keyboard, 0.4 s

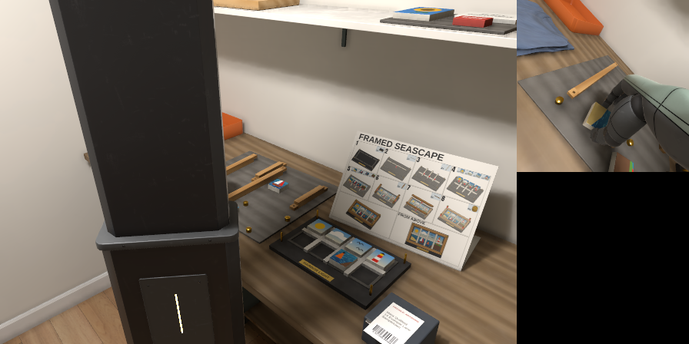R -195 714 1255, 0 100 0, 47 0 88, 32, tips 19 21 149, 20 91 150, 8 53 81, -13 48 73. Base. Camera 782, -1 47 88, 100 3 0

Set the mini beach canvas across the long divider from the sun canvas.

> d60 r21 s6 q11 x15 thumb 1 1 0 middle 0 1 -3 ring 0 1 -3
